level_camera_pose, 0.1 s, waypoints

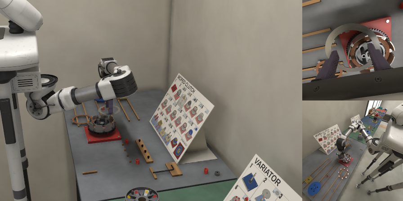R -186 782 1689, 1 100 0, 28 0 -96, 61. Base. Camera 903, 1 40 92, 100 -3 0
R454696672501600500528500404061 B500500500

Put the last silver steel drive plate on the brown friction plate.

R447697662501600499530499405063 B500499500
